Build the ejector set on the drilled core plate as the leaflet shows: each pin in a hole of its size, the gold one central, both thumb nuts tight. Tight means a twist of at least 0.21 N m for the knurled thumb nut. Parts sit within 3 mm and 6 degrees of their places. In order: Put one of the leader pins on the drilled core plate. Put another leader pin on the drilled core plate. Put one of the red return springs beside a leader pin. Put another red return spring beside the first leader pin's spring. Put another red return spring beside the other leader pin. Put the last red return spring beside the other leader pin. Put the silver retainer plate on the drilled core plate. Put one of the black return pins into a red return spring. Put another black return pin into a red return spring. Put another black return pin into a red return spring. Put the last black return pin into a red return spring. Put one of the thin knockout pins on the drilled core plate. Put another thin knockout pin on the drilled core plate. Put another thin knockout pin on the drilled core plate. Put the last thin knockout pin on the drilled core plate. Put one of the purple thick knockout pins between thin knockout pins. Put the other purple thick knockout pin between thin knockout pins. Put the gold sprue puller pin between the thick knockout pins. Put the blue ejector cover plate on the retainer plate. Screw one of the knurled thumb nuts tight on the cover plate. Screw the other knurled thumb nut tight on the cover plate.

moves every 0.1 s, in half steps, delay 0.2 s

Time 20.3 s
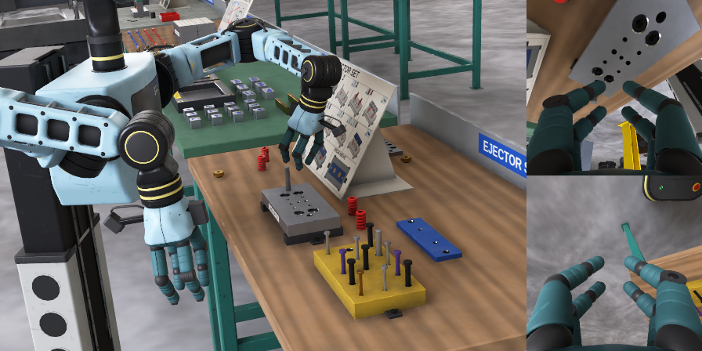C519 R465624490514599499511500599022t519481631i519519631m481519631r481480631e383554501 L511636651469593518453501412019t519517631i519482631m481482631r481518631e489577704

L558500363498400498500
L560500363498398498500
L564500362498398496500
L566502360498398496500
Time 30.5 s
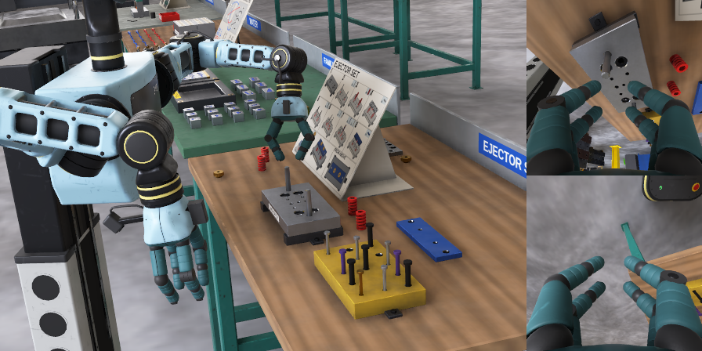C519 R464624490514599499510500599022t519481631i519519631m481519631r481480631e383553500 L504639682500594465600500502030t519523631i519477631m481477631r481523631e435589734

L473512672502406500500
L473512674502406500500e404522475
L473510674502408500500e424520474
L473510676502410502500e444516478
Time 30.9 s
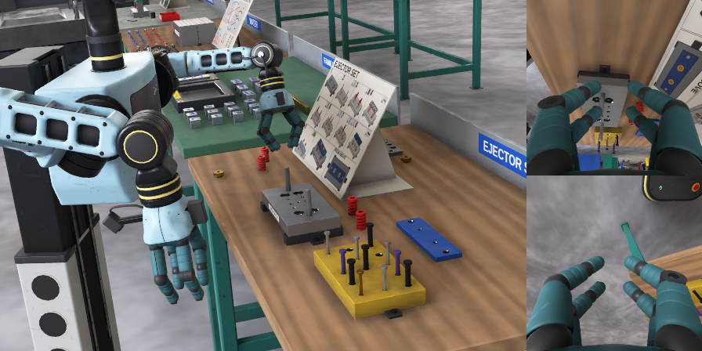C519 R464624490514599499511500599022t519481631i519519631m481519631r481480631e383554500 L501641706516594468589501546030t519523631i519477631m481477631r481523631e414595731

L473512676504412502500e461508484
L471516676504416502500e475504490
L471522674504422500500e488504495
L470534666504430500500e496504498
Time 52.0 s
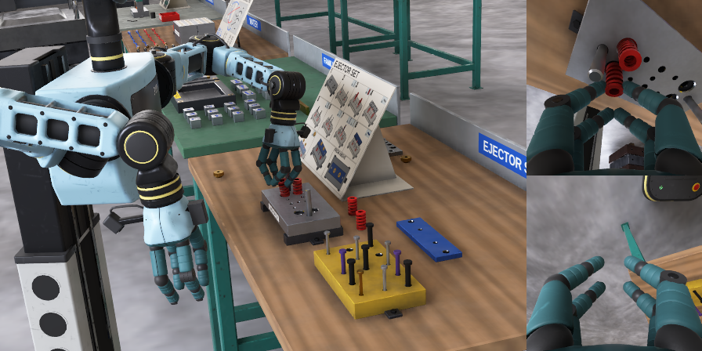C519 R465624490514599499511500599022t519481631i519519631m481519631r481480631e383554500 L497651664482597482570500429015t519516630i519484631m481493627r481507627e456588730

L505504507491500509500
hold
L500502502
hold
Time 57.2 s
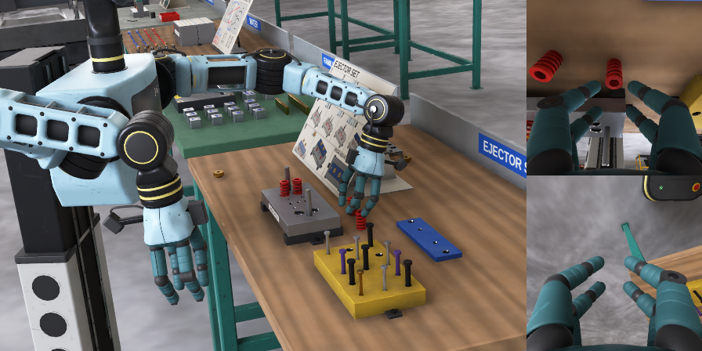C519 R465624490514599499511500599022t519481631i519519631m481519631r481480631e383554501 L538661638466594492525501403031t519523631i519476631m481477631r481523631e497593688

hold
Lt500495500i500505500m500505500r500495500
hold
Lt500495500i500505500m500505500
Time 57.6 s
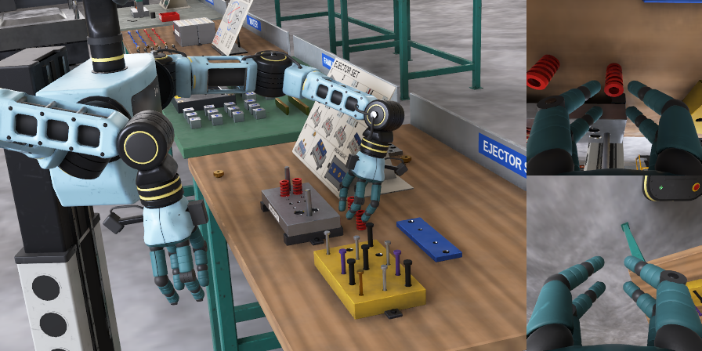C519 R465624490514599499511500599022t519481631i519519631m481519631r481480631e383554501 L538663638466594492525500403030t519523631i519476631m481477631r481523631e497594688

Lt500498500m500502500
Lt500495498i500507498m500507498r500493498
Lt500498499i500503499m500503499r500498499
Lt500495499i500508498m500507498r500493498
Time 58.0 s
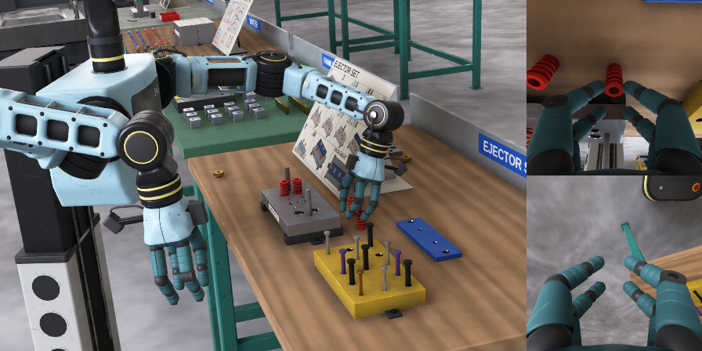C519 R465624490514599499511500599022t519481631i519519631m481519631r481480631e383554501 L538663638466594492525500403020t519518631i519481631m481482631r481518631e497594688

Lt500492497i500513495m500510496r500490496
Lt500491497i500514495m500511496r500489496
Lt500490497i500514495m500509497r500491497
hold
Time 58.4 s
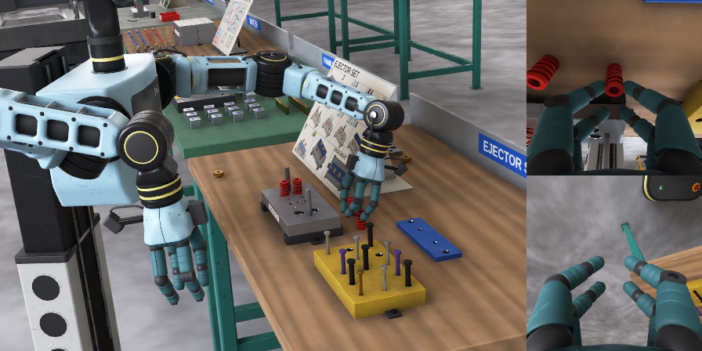C519 R465624490514599499511500599022t519481631i519519631m481519631r481480631e383554501 L538663638466594492525500403016t519516630i519483631m481492627r481508627e497594688

Lt500491497m500503499
Lt500492497i500515494
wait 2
L495476506500512498500
L491454513500526496500
L477438532499552494500
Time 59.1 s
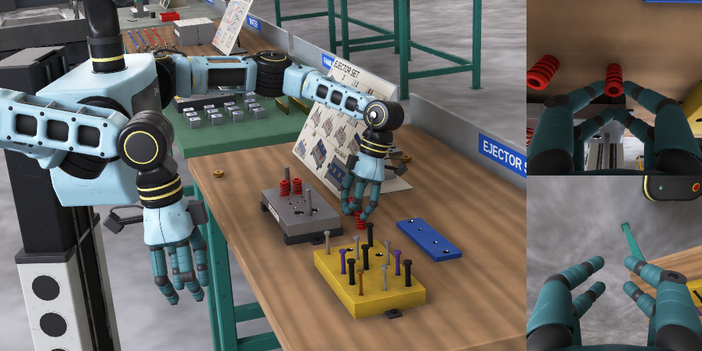C519 R465624490514599499511500599022t519481631i519519631m481519631r481480631e383554501 L538663638466594492525500403015t519515630i519483631m481494627r481507627e497593688

L463438551499576492500
L454446564499592492500
L447456565499600492500
L442462555499602492500
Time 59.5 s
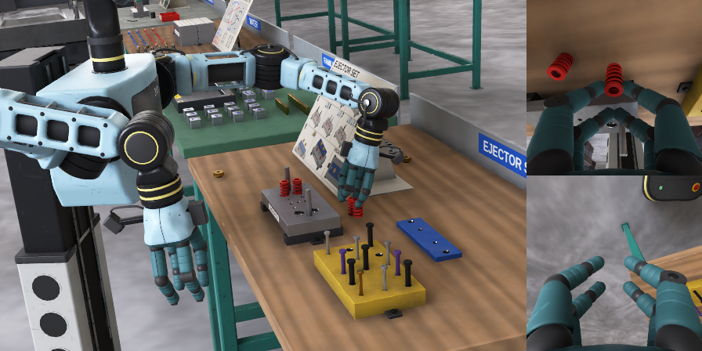C519 R465624490514599499511500599022t519481631i519519631m481519631r481480631e383554501 L533653645470595503488500401015t519515630i519483631m481494627r481507627e495588695

L440466538497602494500
L436466514495604493500
L436470494494602495500e481478526
L438480476492598495500
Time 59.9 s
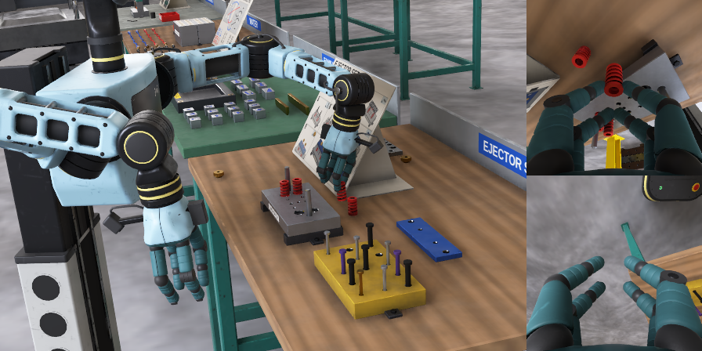C519 R465624490514599499511500599022t519481631i519519631m481519631r481480631e383554501 L524647652481597516436500423015t519515630i519483631m481494627r481507627e489584704

L443496468494588497500
L456520474494568499500
L473536485496548500500
L486532495496526500500
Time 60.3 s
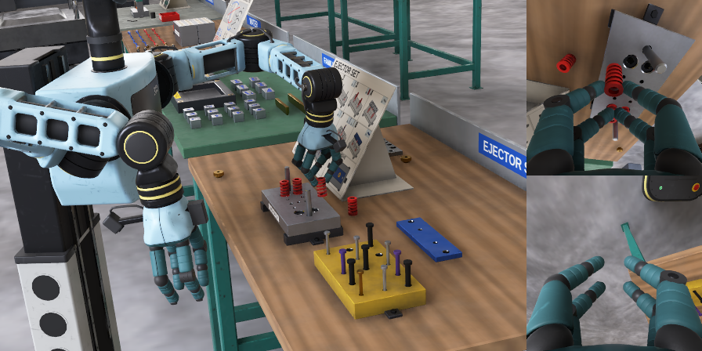C519 R464624490514599499511500599022t519481631i519519631m481519631r481480631e383553501 L516645648492598519409501460015t519515630i519483631m481494627r481507627e488583706

hold
hold
hold
hold
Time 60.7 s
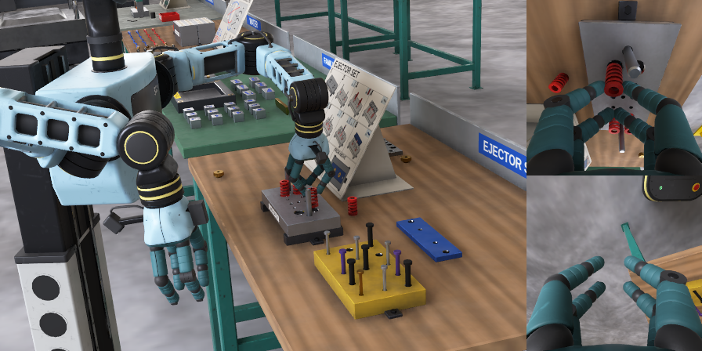C519 R465624490514599499510500599022t519481631i519519631m481519631r481480631e383553501 L514650647495598519403500475015t519515630i519483631m481494627r481507627e488584707

L498502502
L498504502
L496506502
L496506502
L496508502
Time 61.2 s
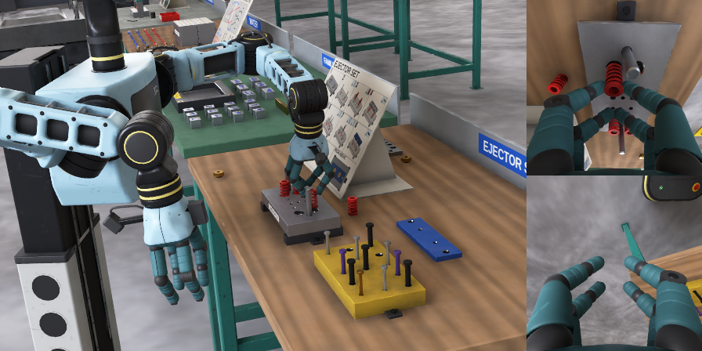C519 R465624490514599499511500599022t519481631i519519631m481519631r481480631e383553501 L514650647495598518403500475015t519515630i519483631m481494627r481507627e488584707

L498508504
hold
L497502506502500500500
L498500504508500501500
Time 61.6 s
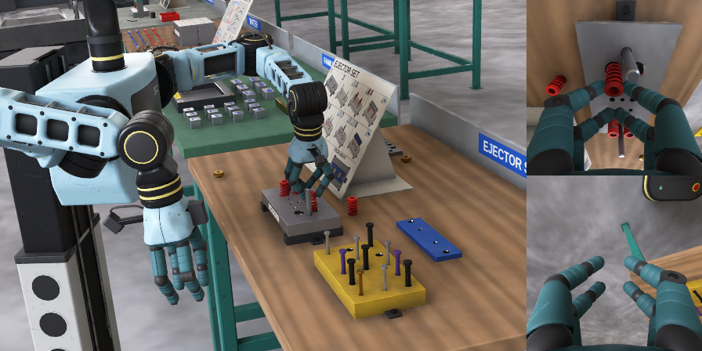C519 R465624490514599499511500599022t519481631i519519631m481519631r481480631e383553501 L514652647495598518403500475015t519515630i519483631m481494627r481507627e488585707

L498500500514500503500
L501500494520500504500
L501500490522500504500
L501500490518500504500
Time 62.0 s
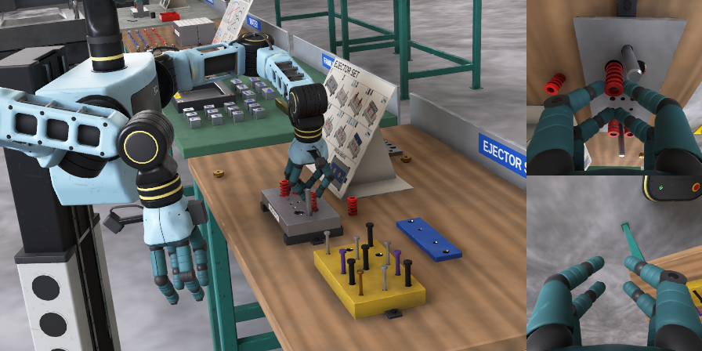C519 R464624490514599499511500599022t519481631i519519631m481519631r481480631e383553501 L513652647494597523403500475015t519515630i519483631m481494627r481507627e490585704

L501502492512500503500
hold
hold
hold
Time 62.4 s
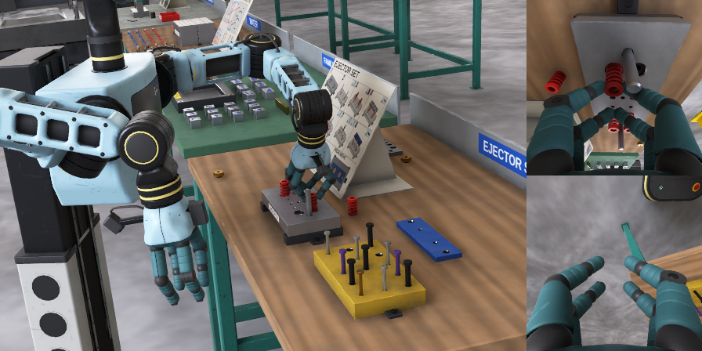C519 R465624489514599499511500599022t519481631i519519631m481519631r481480631e383553501 L514652646492594532403500474015t519515630i519483631m481494627r481507627e493585699

hold
Lt500496498i500508497m500502499r500498499
L498500500t501500500i500499500m500499500r500500501
Lt500502500i500498500m500498500r500502500
Lt500504500i500496500m500496500r500504500
Li500497500m500496500r500504500
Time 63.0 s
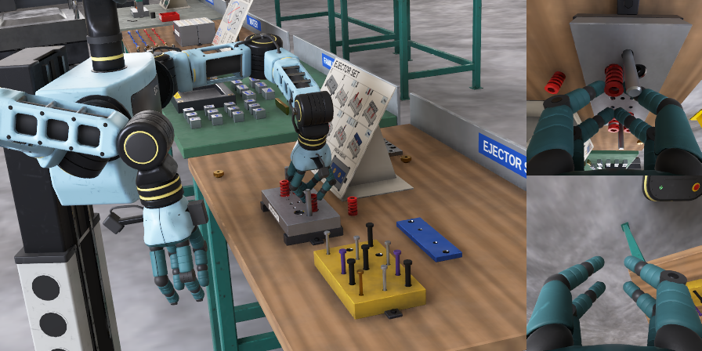C519 R465624490514599499511500599022t519481631i519519631m481519631r481480631e383553501 L514652646492594533403500475019t519516631i519481631m481492628r481507628e493585698

Lm500495501r500505501
Li500499500m500493502r500507502
Lt500501500m500492502r500508502
Lm500493502r500507502
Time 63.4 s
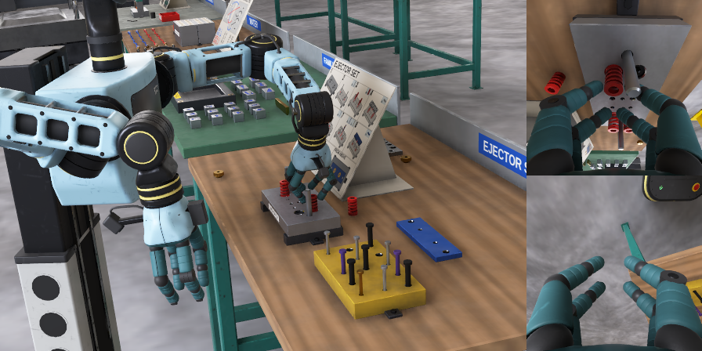C519 R465624490514599499511500599022t519481631i519519631m481519631r481480631e383553501 L514652645492594532403500475025t519520630i519479631m481488628r481512628e493585698

Lt500501501m500495502r500505502
L500488504502498500500t500503500i500498500m500494501r500506501
L501468506502492500500t500503500
L515456515500474500500
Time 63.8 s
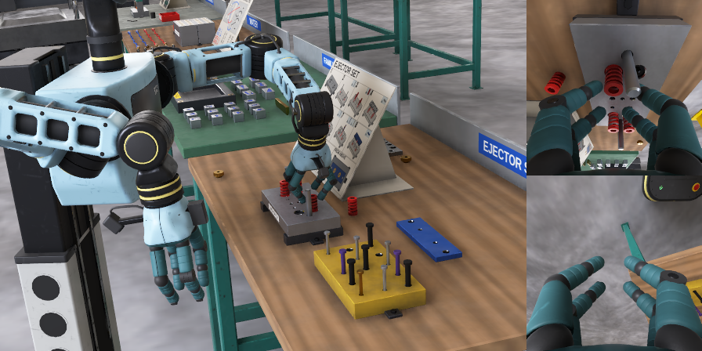C519 R465624490514599499511500599022t519481631i519519631m481519631r481480631e383553501 L514652646492594533403500474027t519521631i519478631m481480631r481520631e493585698

L537458532500448500500
L558472548500422500500
L569492557500404500500
L575512560500396500500e495508508
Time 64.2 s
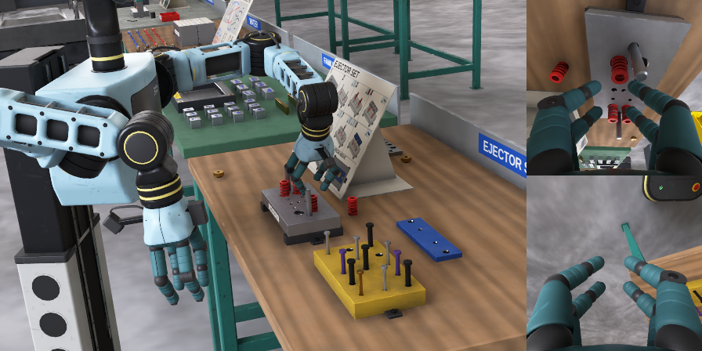C519 R464624489514599499511500599022t519481631i519519631m481519631r481480631e383553501 L519646649484594530412500453030t519524631i519477631m481477631r481523631e492583700

L577528560500394500500
L567540553500404500500
L548552539500424498500
L530548525502450498500
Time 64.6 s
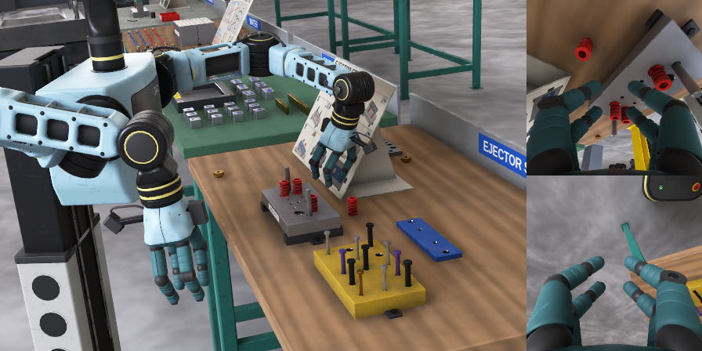C519 R465624490514599499511500599022t519481631i519519631m481519631r481480631e383553501 L531649658469594516453499412030t519524631i519477631m481477631r481523631e492585701

L513534513
L504514504500490498500
hold
hold
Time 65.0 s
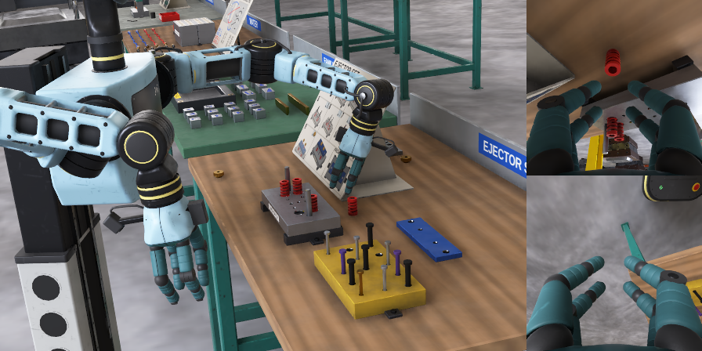C519 R465624490514599499511500599022t519481631i519519631m481519631r481480631e383553501 L534655661466594509473500404030t519524631i519477631m481477631r481523631e492588700

L500508502
L502518502
L502528500
L502534500
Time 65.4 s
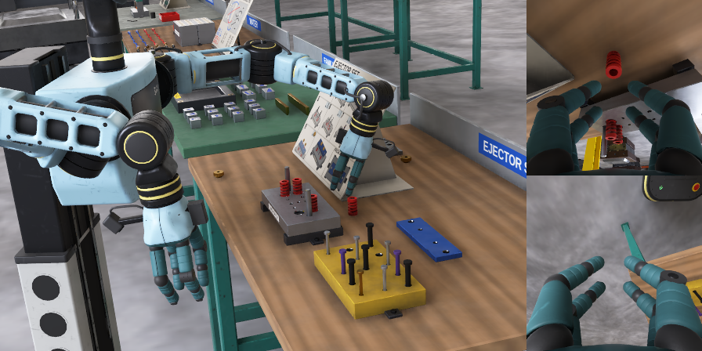C519 R464624490514599499511500599022t519481631i519519631m481519631r481480631e383553501 L534656661467594509473500404030t519524631i519477631m481477631r481523631e492589700

L500532500
L498528502
L498518502
hold
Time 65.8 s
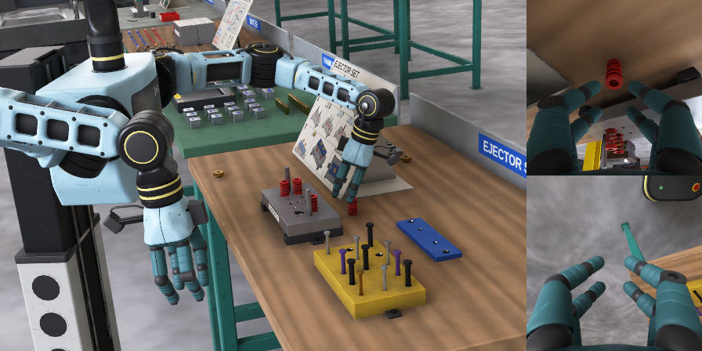C519 R465624490514599499511500599022t519481631i519519631m481519631r481480631e383553501 L535662661467594509473500404030t519524631i519477631m481477631r481523631e493591699

hold
Lt500496500i500505500m500504500r500496500
hold
Lt500496500i500505500r500496500
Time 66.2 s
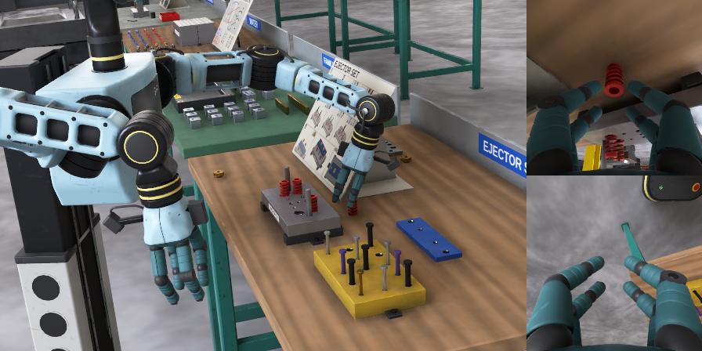C519 R465624490514599499511500599022t519481631i519519631m481519631r481480631e383553501 L535663661467594509473500404030t519523631i519477631m481477631r481523631e493592699

Lt500496500i500504500m500504500r500496500
Lt499500500i500501500m500501500r500499500
Lt500497499i500506498m500506498r500494498
Lt500493498i500512496m500511497r500489497
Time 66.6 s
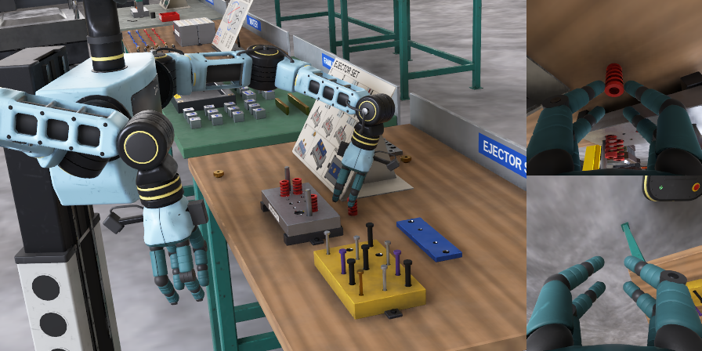C519 R465624490514599499511500599022t519481631i519519631m481519631r481480631e383553501 L535663661467594509473500404020t519518631i519482631m481481631r481518631e493592699

Lt500491497i500515494m500514495r500486495
Li500513495
Lt500491497i500514495
Lm500503499
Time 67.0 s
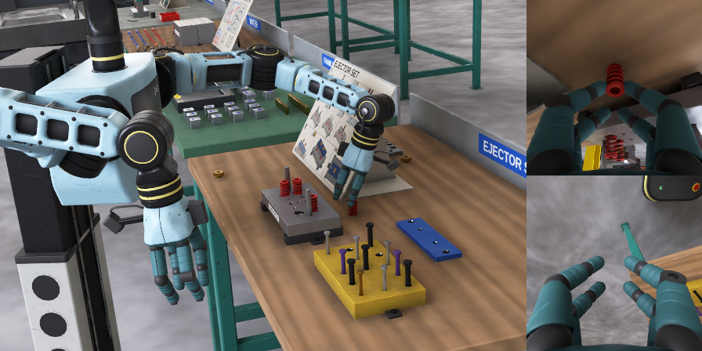C519 R465624490514599499511500599022t519481631i519519631m481519631r481480631e383553501 L535663661467594509473500404016t519517630i519485630m481492627r481508627e493592699

hold
hold
L492474501500500498500
L480448502
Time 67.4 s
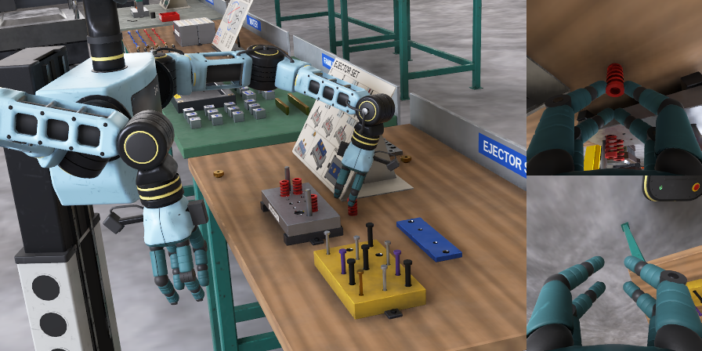C519 R465624490514599499511500599022t519481631i519519631m481519631r481480631e383553501 L535663661467594509473500404015t519517630i519485631m481493627r481506627e493592699

L443424502499500494500
L405414501497500492500
L375410486497500488500
L363414464495500487500e443464565
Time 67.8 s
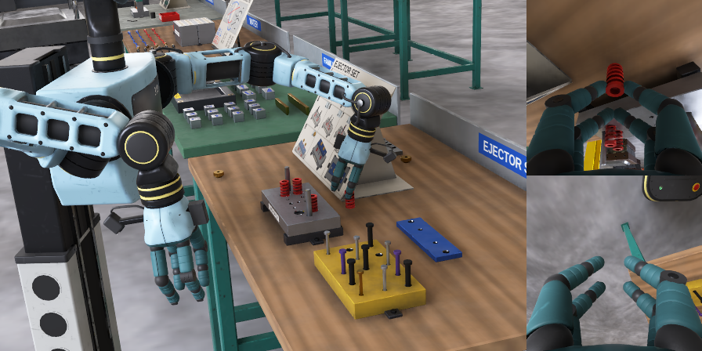C519 R465624490514599499511500599022t519481631i519519631m481519631r481480631e383553501 L530655661469595509473500404015t519517630i519485631m481493627r481506627e488587706

L376424432495500487500
L399440406495500489500
L429480405497500494500
L449522421496500496500
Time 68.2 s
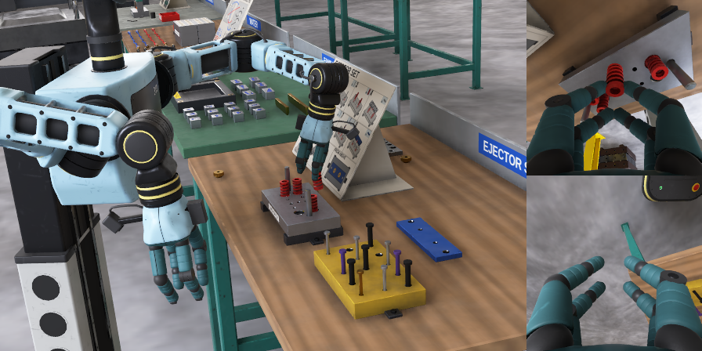C519 R464624490514599499511500599022t519481631i519519631m481519631r481480631e383553501 L510642654478597507473501404015t519516630i519485631m481493627r481506627e481582714

L469556449
L482566474498498498500
L491550491
L496528498498500498500
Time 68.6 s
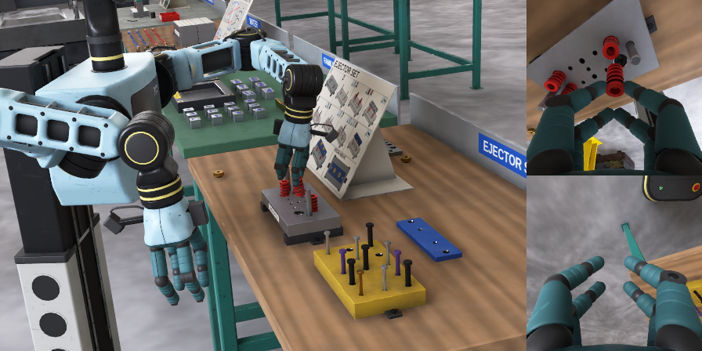C519 R465624489514599499511500599022t519481631i519519631m481519631r481480631e383553501 L503646642481598506473501404015t519516630i519485631m481493627r481506627e486584709

hold
hold
hold
hold
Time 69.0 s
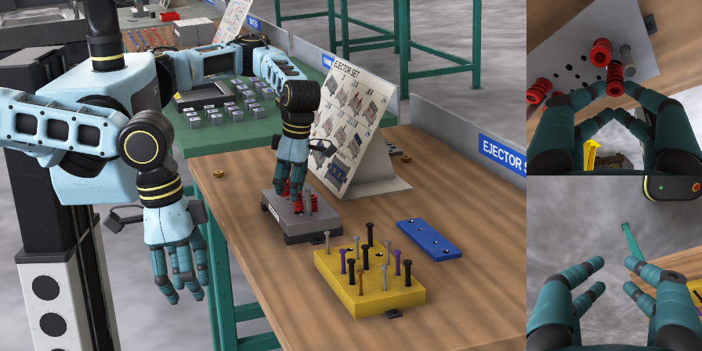C519 R465624490514599499511500599022t519481631i519519631m481519631r481480631e383553501 L502650641481598505473500404015t519516630i519485631m481493627r481506627e486586709

hold
L500502502
L500504502
L498506502
L498508502
L496508502
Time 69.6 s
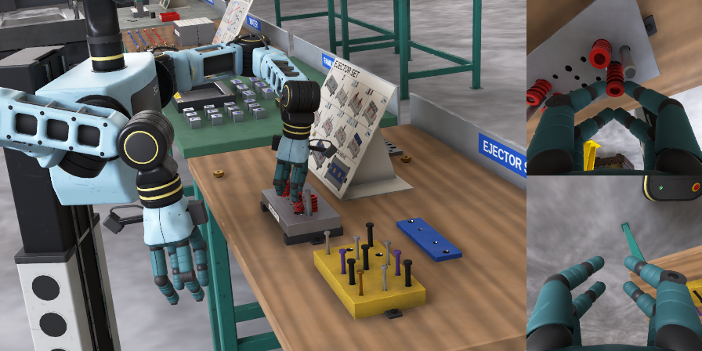C519 R465624490514599499511500599022t519481631i519519631m481519631r481480631e383553501 L503650641482598505473500404015t519516630i519485631m481493627r481506627e486586709

L496506502
L494502503500500502500
L496500502501500508500
L500500502503500514500
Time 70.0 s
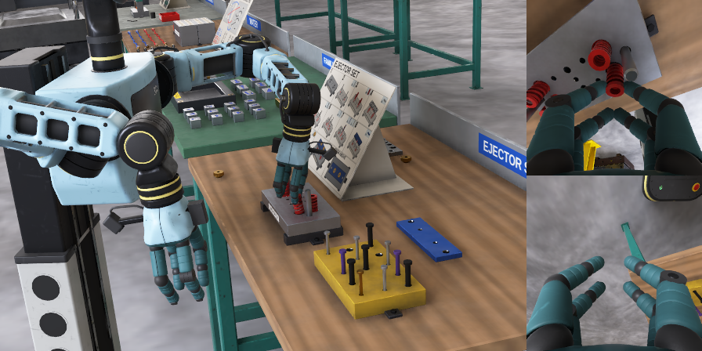C519 R465624490514599499511500599022t519481631i519519631m481519631r481480631e383553501 L502652641481598505473500404015t519516630i519485631m481493627r481506627e486586709

L506500499506500519500
L510500499506500521500
L510500497506500519500
L506502499
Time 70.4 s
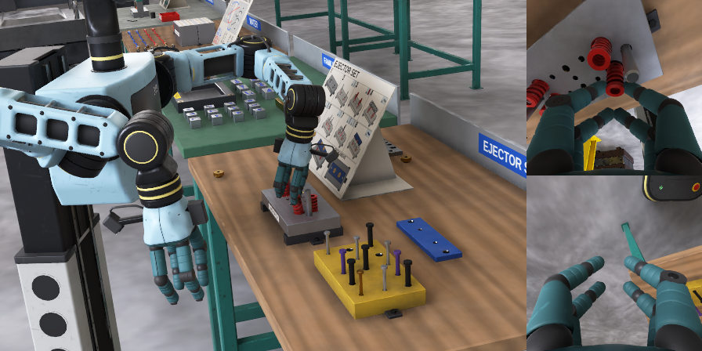C519 R464624490514599499511500599022t519481631i519519631m481519631r481480631e383553501 L502652641474596507473500404015t519516630i519485631m481493627r481506627e488587706

hold
L500502502
hold
hold
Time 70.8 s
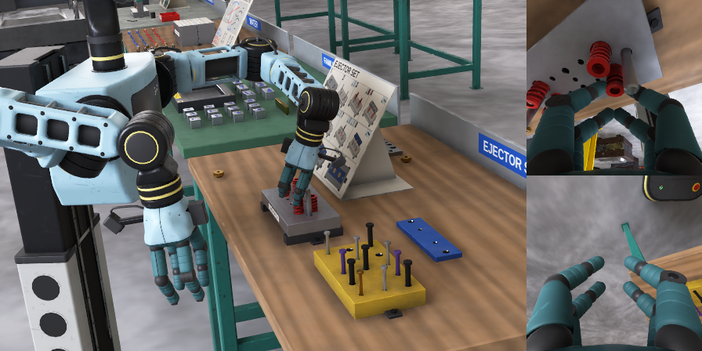C519 R465624490514599499511500599022t519481631i519519631m481519631r481480631e383553501 L504652641467594509473500404015t519516630i519485631m481493627r481506627e489588704

hold
Lt500496499i501507498m500501500r500498500
Lt500499500i500499500m500499500r500499500
Lt500502500i500498500m500498500r500502500
Lt500503500i500497500m500497500r500504500
Lt500503500
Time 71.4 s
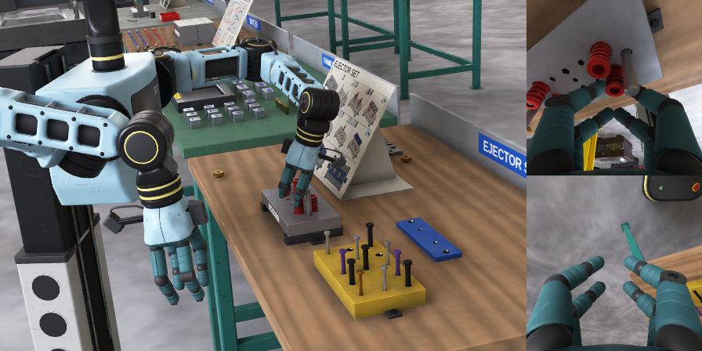C519 R465624490514599499511500599022t519481631i519519631m481519631r481480631e383553501 L504652641467594509473500404019t519518630i519482631m481492627r481507627e489588704

Lr500502500
Li500498500m500493502r500507502
Li500498500m500491503r500509503
Li500498500m500491503r500509503
Lt500501501m500494502r500506502
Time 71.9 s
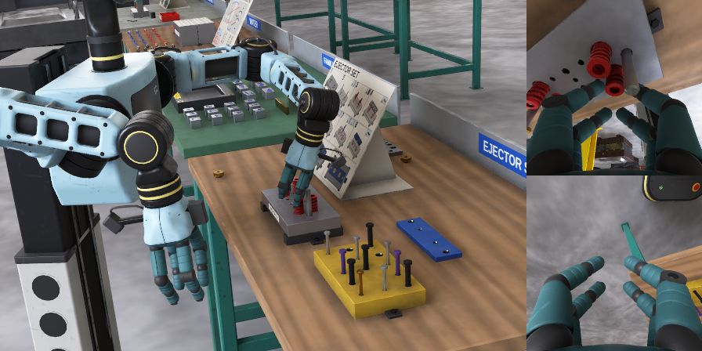C519 R465624490514599499511500599022t519481631i519519631m481519631r481480631e383553501 L504652641467594509473500404024t519520630i519480631m481486629r481514629e489588704

L498490502t500512501i500488500m500485501r500515501e500488502
L500472504500502500500t500523501i500477500m500475501r500525501
L502454522498508498500t500521500
L507444553498516496500
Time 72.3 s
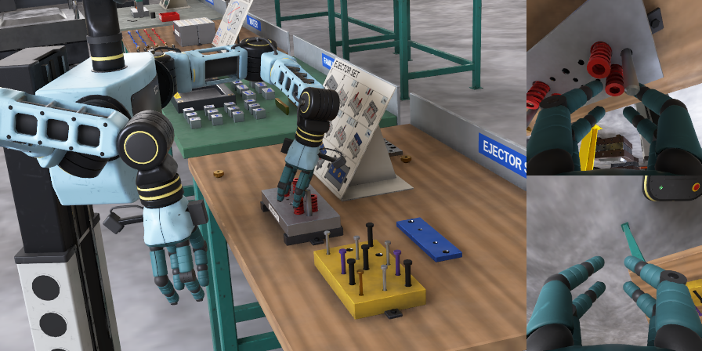C519 R465624490514599499511500599022t519481631i519519631m481519631r481480631e383553501 L504652641467594509473500404036t519527631i519474631m481475631r481525631e489586704

L513448592497528490500
L518458626495538487500
L521470651492546483500
L524478663490552483500i500499500r500501500
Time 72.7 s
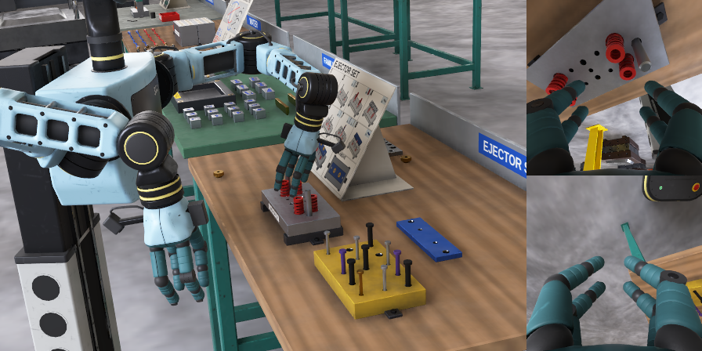C519 R465624489514599499510500599022t519481631i519519631m481519631r481480631e383553501 L505643650472595511464500407070t519544631i519457631m481457631r481543631e482583713

L526482667490556483500
L526484667488558483500
L528484668488558483500
L528484666485558485500
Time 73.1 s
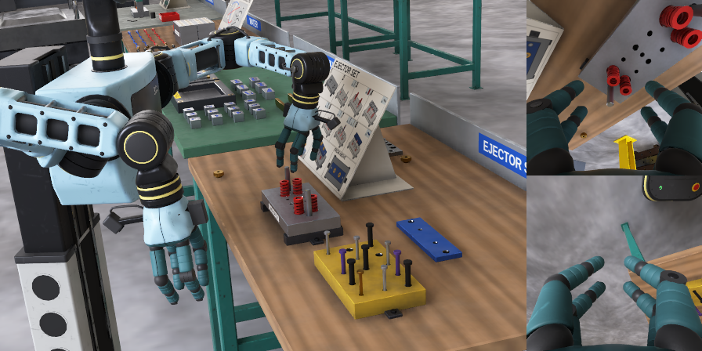C519 R464624490514599499511500599022t519481631i519519631m481519631r481480631e383553501 L511639679486599510435499424071t519544631i519456631m481456631r481544631e464584727

L528484666487554485500
L526484661487550487500
L524486643489540491500
L519490614493530493500
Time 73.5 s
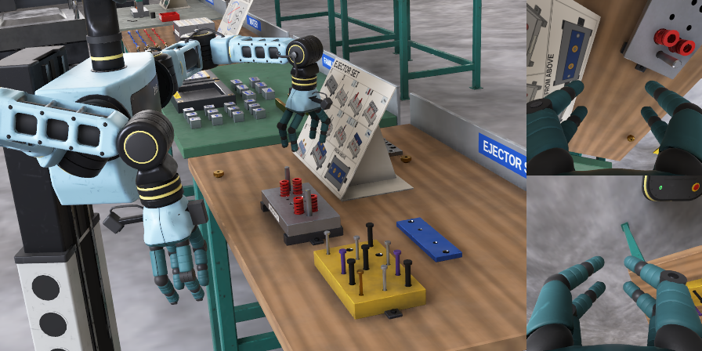C519 R464624490514599499511500599022t519481631i519519631m481519631r481480631e383553500 L515637702496600504417499444071t519544631i519456631m481456631r481544631e447585733

L512492578496518496500
L506496543
hold
hold
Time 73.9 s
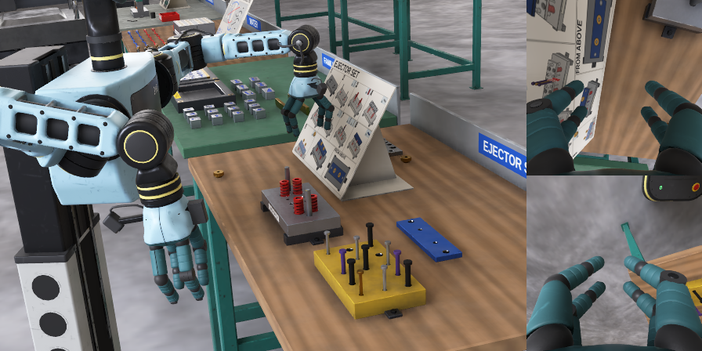C519 R465624490514599499511500599022t519481631i519519631m481519631r481480631e383553500 L519635720500600500409500459071t519544631i519456631m481456631r481544631e444585734

hold
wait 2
R498494500e500496500 L498492500e502496500
R498482500e500484500 L498482500e502484500
R498466500e500468500 L498466500e502470500
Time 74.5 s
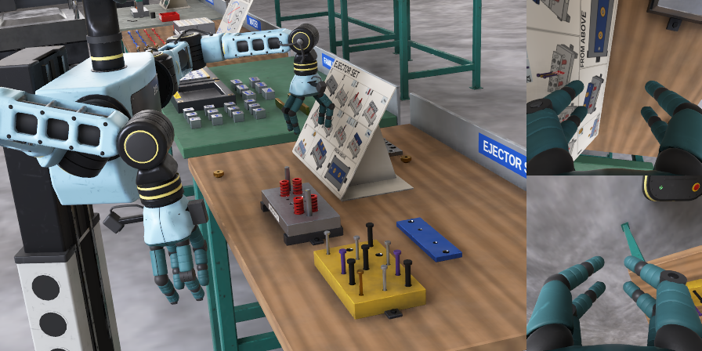C519 R465624490514599499511500599022t519481631i519519631m481519631r481480631e383553500 L519635721500600500409500459071t519544631i519456631m481456631r481544631e444585734

R498452500e500456500 L498452500e502456500
R498440500e498448502 L498438500e502448500
R498438500e498446502 L498436500e502446500
R498440500e498446502 L498440498e502446500
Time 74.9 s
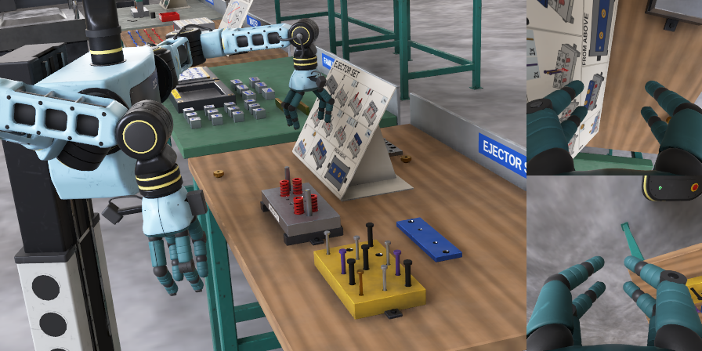C519 R465617490514599499511500599022t519481631i519519631m481519631r481480631e383547501 L519628721500600500409500459071t519544631i519456631m481456631r481544631e444579734

R498444500e500448500 L498444498e502448500
R498448500e500448500 L498448500e500448500
R498448500e500448500 L498446500e500448500
R498450500e500448500 L498448500e500448500
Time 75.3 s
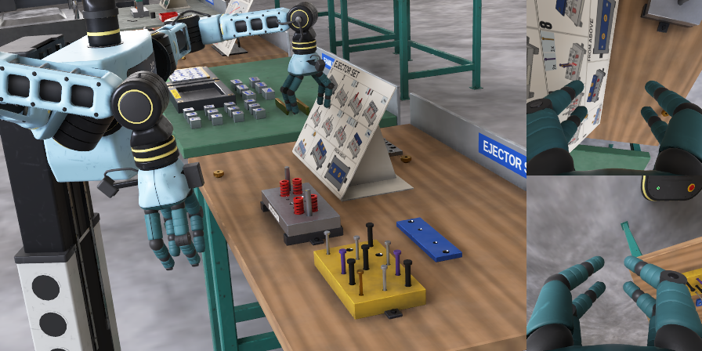C519 R465609490514599499511500599022t519481631i519519631m481519631r481480631e383539501 L519620721500600500409500459071t519544631i519456631m481456631r481544631e444571734

R498448500e500448500 L498446500e500448500
R498450500e500448500 L498448500e500448500
R498448500e500448500 L498448500e500448500
R498448500e500448500 L498448500e500448500
